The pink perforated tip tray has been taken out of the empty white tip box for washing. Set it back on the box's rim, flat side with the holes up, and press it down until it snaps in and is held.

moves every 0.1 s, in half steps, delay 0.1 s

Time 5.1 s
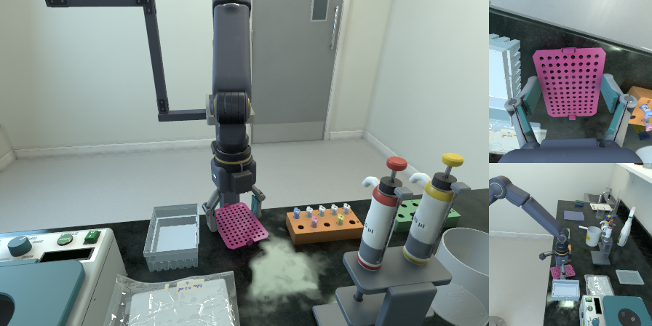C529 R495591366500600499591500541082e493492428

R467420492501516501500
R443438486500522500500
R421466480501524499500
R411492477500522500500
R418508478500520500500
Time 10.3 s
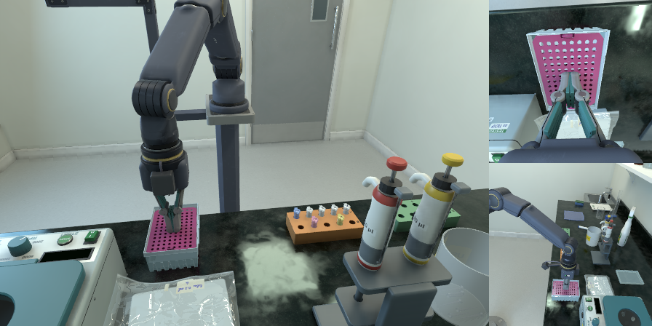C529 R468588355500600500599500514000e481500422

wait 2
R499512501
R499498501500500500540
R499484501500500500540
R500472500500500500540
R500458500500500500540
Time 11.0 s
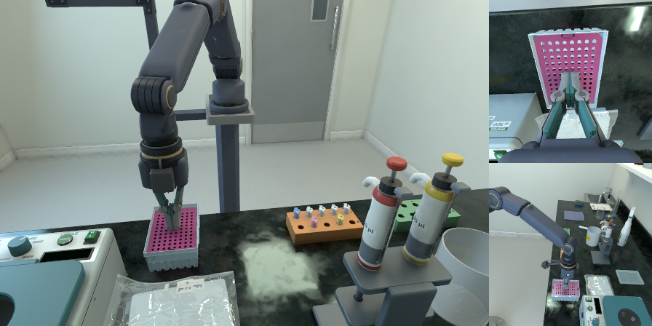C529 R468585355500600500599500514000e481499422

R499444504500500500540
R498430511500500500540
R497422519500500500540
R496430523500500500540
R496448526501500501540
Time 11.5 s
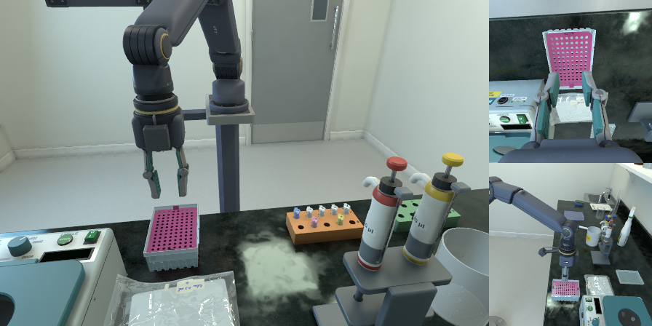C529 R467568358500600499599500514037e481492428

R498466523501500501540
R499480516500500500540
R498492509501500499537
R500498503
R500500500500500500500
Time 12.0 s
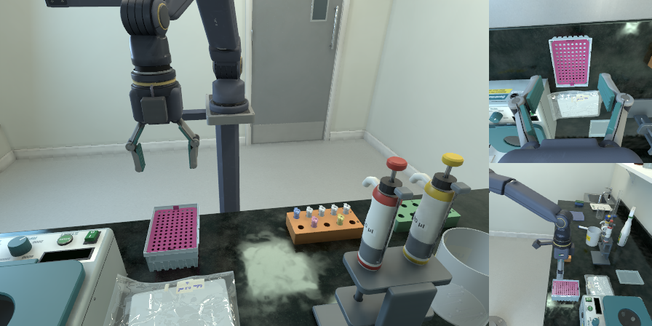C529 R466561363500600500599500514081e482486433

R501500499
hold
hold
hold
hold
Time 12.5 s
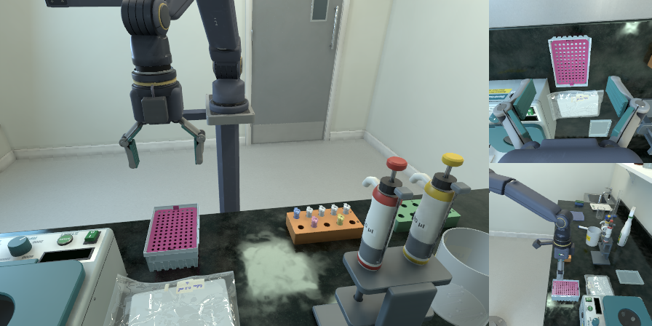C529 R467561362500600500599500514096e482486433

hold
hold
hold
hold
hold
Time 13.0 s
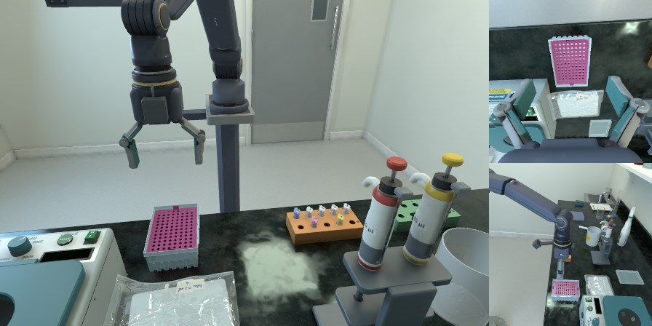C529 R467561362500600500599500514096e482486433

done
